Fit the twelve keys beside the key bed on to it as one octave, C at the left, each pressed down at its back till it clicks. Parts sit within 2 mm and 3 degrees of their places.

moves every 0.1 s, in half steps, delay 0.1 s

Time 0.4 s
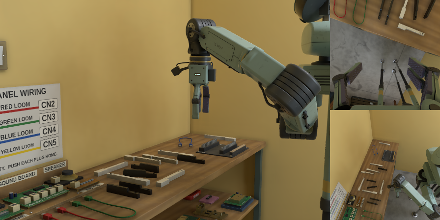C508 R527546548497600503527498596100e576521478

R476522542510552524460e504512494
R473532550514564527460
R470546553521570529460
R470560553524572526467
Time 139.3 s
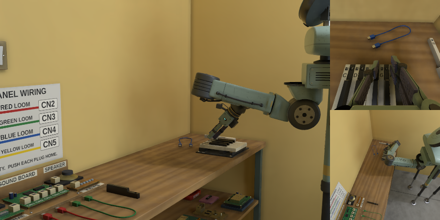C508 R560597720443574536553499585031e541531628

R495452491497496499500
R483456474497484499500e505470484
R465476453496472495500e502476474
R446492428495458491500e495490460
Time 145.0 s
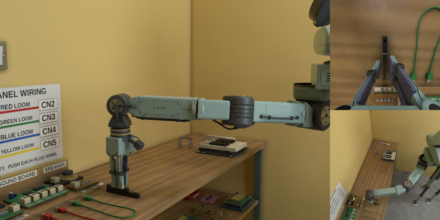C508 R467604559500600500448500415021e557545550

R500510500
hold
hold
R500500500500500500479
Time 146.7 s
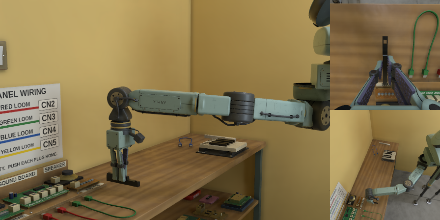C508 R468593560500600499445499416012e558539550

R543468557500536500500
R559486579502550499500
R567498591501558497500
R573500602501564497500
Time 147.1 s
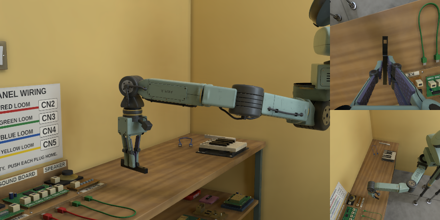C508 R479588575499600499420499439012e564536543

R574502606501564497500
R573502608501564497500
R570500605501562497500e495506504
R571500609501564497500
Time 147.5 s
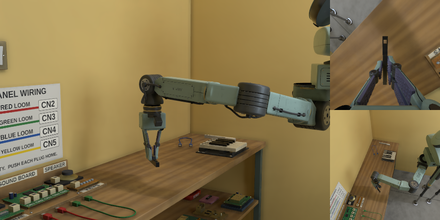C508 R495588598499600499402499482012e566535542

R573502613501566497500
R571502613501566497500
R569500614502562499500
R572500617502564499500
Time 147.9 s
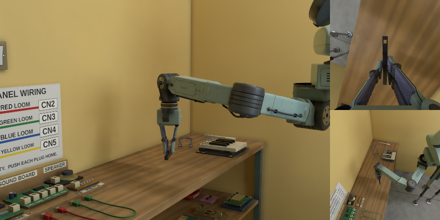C508 R510588621500600500404500529012e561535547

R574500616500564500500e462506555
R571500615499564498500
R573502619501564497500
R574502616502562499500
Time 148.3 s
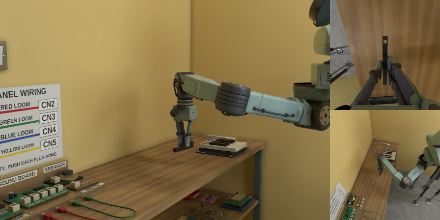C508 R526588646500600499428501570012e553535561

R577500619502564499500
R575500618502562499500
R577500619502562499500e471508607
R579500619502562499500e478508615
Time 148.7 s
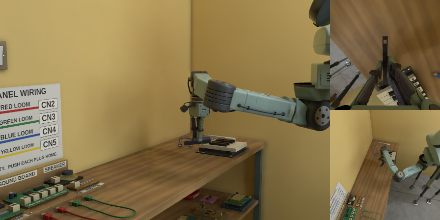C508 R542589672500600499468500595012e546536583

R580500621500564500500e487504621
R582500622500564500500e496504628
R581502620502562499500e506506627
R583504619502562499500e516506626
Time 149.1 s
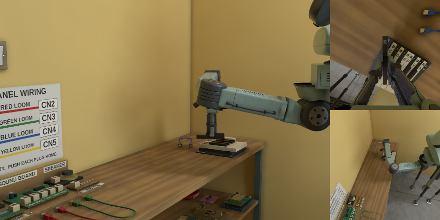C508 R560589698500600499515501599012e544536610

R578508611502558499500e523508617
R569512597502550499500e527512603
R548518566503534501500e521512567
R526518538503520501500e513510538
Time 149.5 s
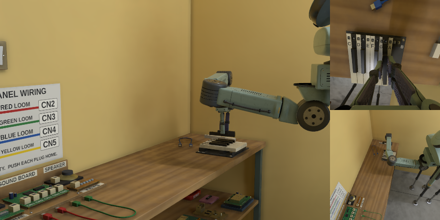C508 R574591718500600499549501587012e550538632

R510512516502508499500e503512514
R501506504e499508504
hold
R497502499
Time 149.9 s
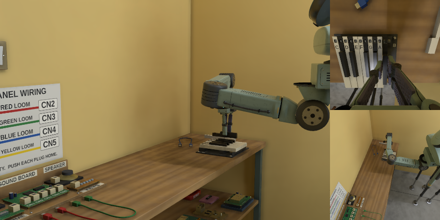C508 R576593720500600500553500585012e550540634

R500500500
hold
R500500500
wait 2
R500504500
R500508500
R500512500501502502500
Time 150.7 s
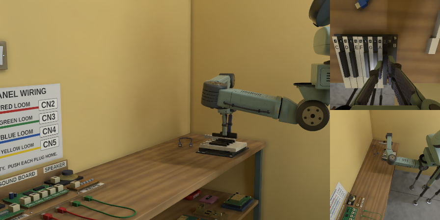C508 R576594720500600500553500585012e550540634

R499514498
R499516498
R500514500
R500512500
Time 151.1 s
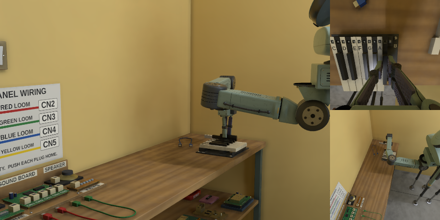C508 R575597720499600500553500585012e550542634

R500510500
R499508503
R499508503
hold
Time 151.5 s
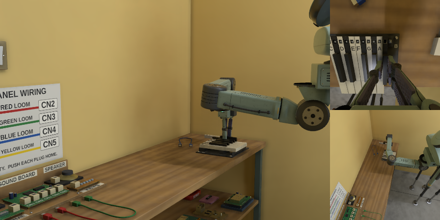C508 R576598720499600500553501585012e550542634

hold
hold
R498492501502500499500
R498480501
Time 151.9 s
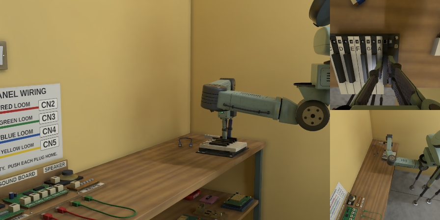C508 R576598720500600500553500585012e550542634

R498458501
R501448502
R500462500
hold
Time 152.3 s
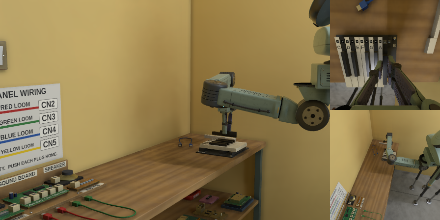C508 R575590720499600501553500585012e550538634

R500506500497500499500
R502518499
R502518499
R500512500
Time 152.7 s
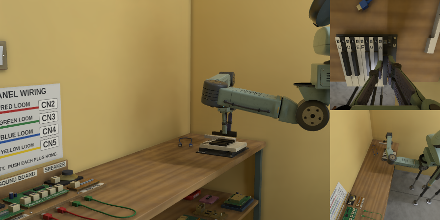C508 R576592720500600499553500585012e550539634

hold
hold
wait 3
R500504500502500499500
R500508500
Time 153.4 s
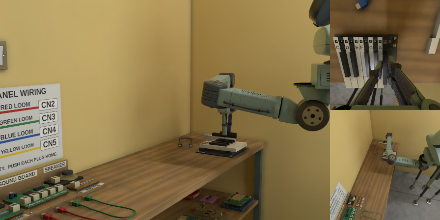C508 R575593720500600500553500585012e550540634

R500512500
R500516500
R500516500
R500516500
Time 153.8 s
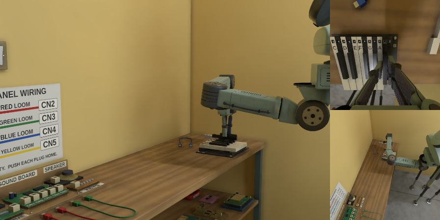C508 R576596720500600500553500585012e550541633

R500512500
R500512500
R499510503
R499508503
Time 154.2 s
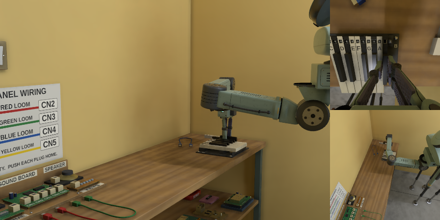C508 R576598720500600500553500585012e549542633

hold
hold
R500500500500500500500
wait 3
R500500500500500500514
R500500500500500500506
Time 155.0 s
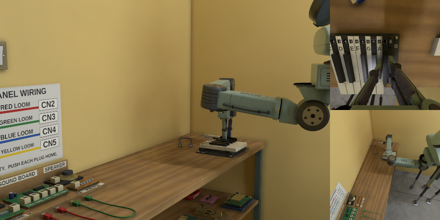C508 R576599720500600500553500585012e549542633

hold
hold
hold
R501494502
R499488503
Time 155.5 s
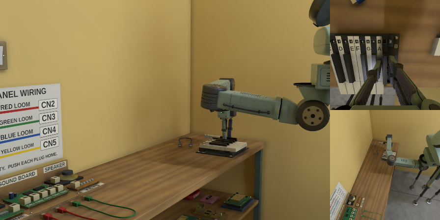C508 R576599720500600500553500585018e550542634

R497478503503500501500
R493470504504500505500
R477476508510500516500
R458490512519500530500
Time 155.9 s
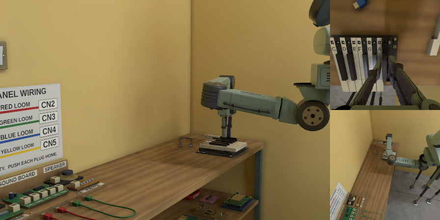C508 R574594721497600502553499585018e550538633

R445504517524500538500
R441506518525500542500
R452506514521500535500
R472506510514500523500
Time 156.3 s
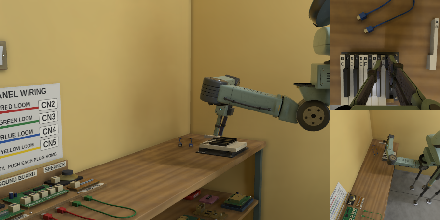C508 R563594724470594518553500585018e549534628

R489506504
R496510501501500504500
R500512500
R502514499
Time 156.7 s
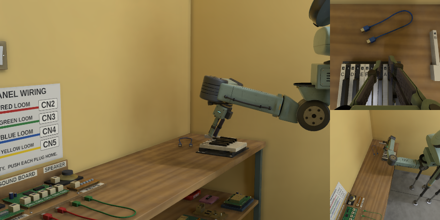C508 R560596725464591522553500585018e549534628

R500516500
R500520500
R500520500
R501516497
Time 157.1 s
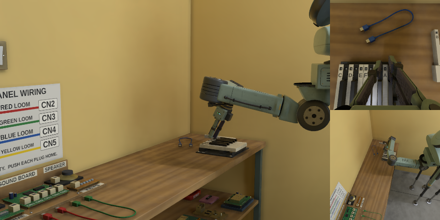C508 R560597725464590523553500585017e549535628

R501518497
hold
hold
R501508496
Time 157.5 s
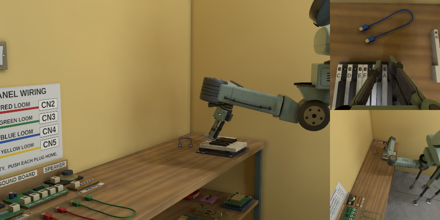C508 R560597726463590523553499585017e549535628

R501494497497500499522
R503472501
R507450508499500503500
R522454528502500506500
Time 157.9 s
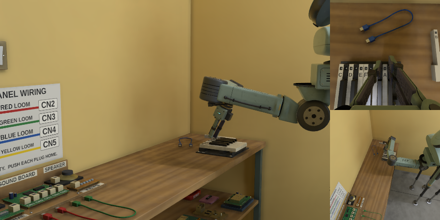C508 R561594726464590523553500585018e549533628

R539474552506502511500
R559492579510502516500
R577500600513502521500
R583510607514504523500
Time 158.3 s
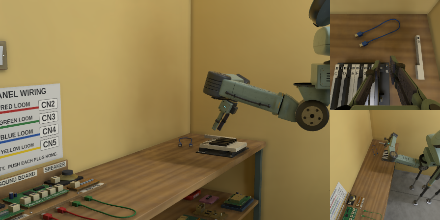C508 R570589739456586527553500585032e558530645

R577518600514504523500
R558522577512502517500
R541520551510502511500
R520516527
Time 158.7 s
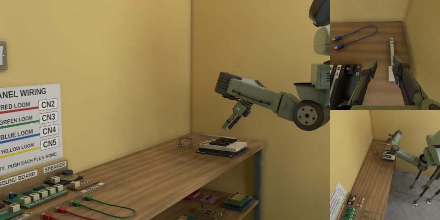C508 R585592758445576535555501584040e570533662

R508510510
hold
hold
hold
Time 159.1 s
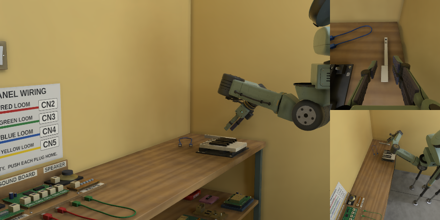C508 R587594760444575537555500583040e571534663

hold
hold
R500508500
R500516500501500502492
R499528498
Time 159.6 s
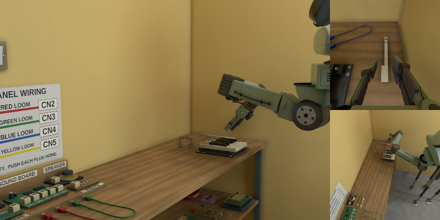C508 R587596760444574537555500583040e571535663

R499538498
R499544498
R502538499
R502524499
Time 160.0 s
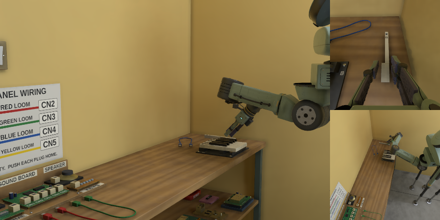C508 R586604760444574537555500583032e571539664

R500514500
hold
hold
R500500500500500500468
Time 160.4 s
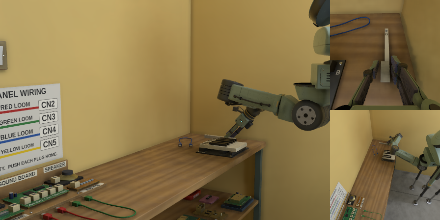C508 R586606760444574537555500583032e571540664

hold
R500500500
hold
hold
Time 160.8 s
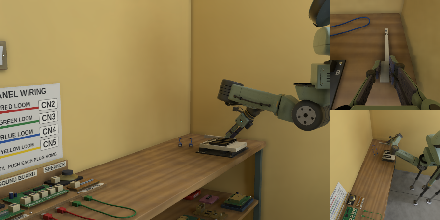C508 R586606760444574537555500583022e571540664

hold
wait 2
R500490500
R500478500
R502452499
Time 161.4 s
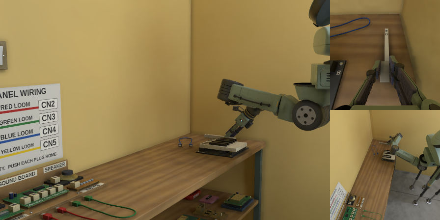C508 R586603760444574537555500583021e571539664

R501430496
R503424478
R505438454
R509462423500498500500
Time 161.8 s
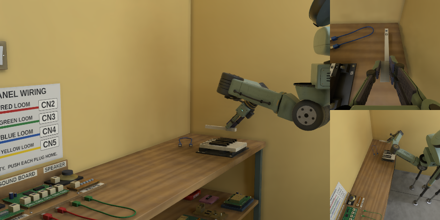C508 R587589755444574537556500583021e569531659

R512482394498496501500
R516498374498496501500
R518506367
R517514376497496499500
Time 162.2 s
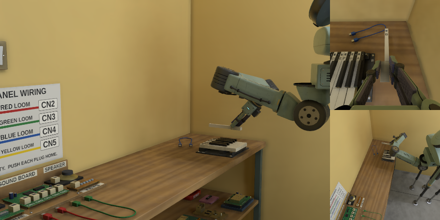C508 R591587730443574537554500584021e560526646

R515522389
R510524425
R505524454
R501518478
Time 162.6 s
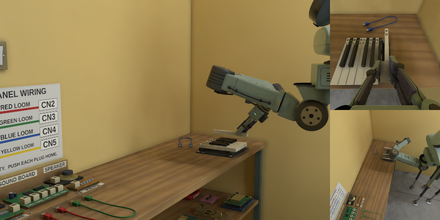C508 R593591713443574536553500585021e556526639

R500510494500498500500
R500504500
hold
hold
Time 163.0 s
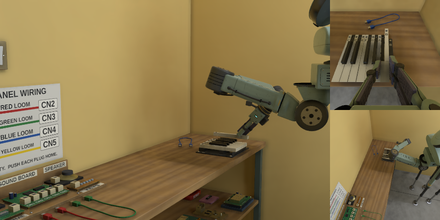C508 R593593712443574535553500585021e556526639

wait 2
R500504500
R502508499
R502512499
R500516500
R500516500
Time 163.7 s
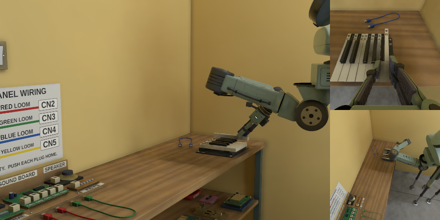C508 R593595712443574535553500585021e556528640

R500516500
R500514500
R500510500
R500508500
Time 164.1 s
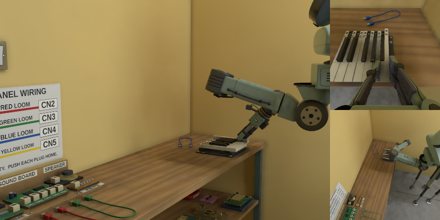C508 R593598712442574535552500585021e556529641

R500508500
hold
hold
R500502500499500498515
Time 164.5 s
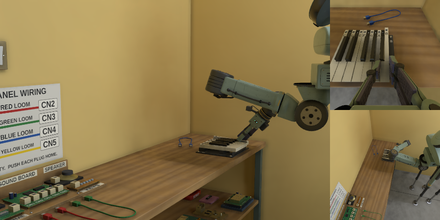C508 R593599712442574535552500585021e556529641

R500502500499500498509
hold
hold
R500500500
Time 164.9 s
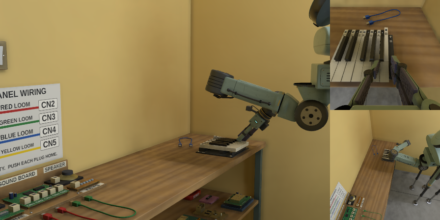C508 R593599712443574535553500585030e556529641

R500492500
R498482501
R496466501
R489458504
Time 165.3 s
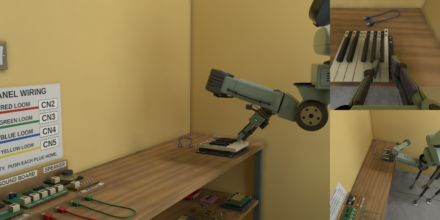C508 R593595712443574535553500585031e556528640

R465470516
R442488528
R418502539
R405508543
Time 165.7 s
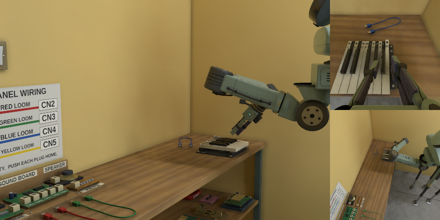C508 R582591717443574535552500585031e553527634

R406512541e486508471
R417514537
R443510526
R469508515
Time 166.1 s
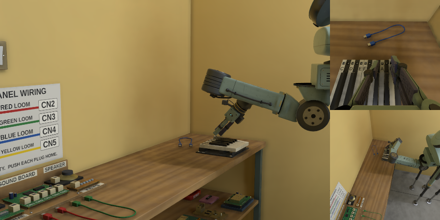C508 R565594725443575534552500585031e551529630

R489506506
R498510501
R500514500
R500518500
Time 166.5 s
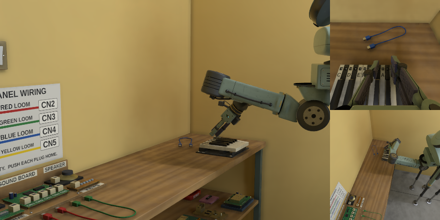C508 R563595726443574535552500585031e551530630

R500518500
R500520500
R500518500
R499518498
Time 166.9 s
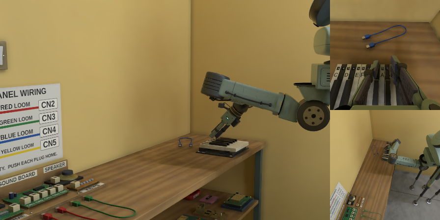C508 R563597726443574536552499585030e550531630

R499518498
hold
hold
R499510498
R499498498
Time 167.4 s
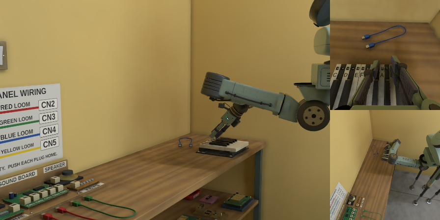C508 R563597726443573537552499585031e550531630

R501468497
R501432497498500501540
R507408496499500503540e504470486
R513408489501500504540e500484487
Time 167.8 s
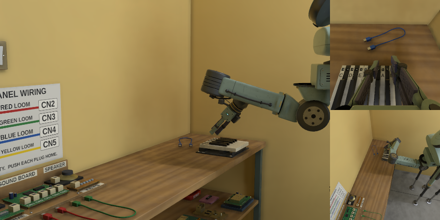C508 R563587725443574535552500585034e551526628

R526430476504500507540e502482487
R536456464505500509540e505476490
R550478453506500513537
R556494447508500516500
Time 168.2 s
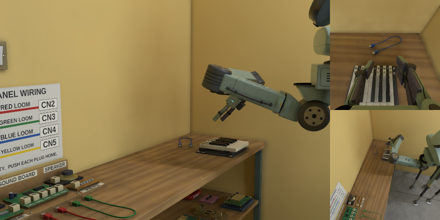C508 R570574719439570538553500585067e552522625

R558502446510500516500
R556500449509498514500
R545500459506498511500
R534502469503500508500
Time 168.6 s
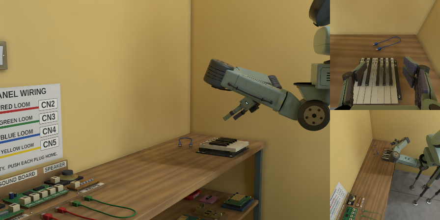C508 R582573708432560542553500585090e554518628

R519502483501500504500
R509502490
hold
hold
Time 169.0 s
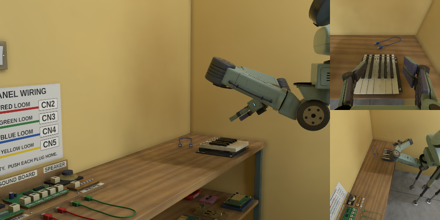C508 R585574705431558543553500585090e555518629

hold
R500500500501500502500
hold
hold
hold
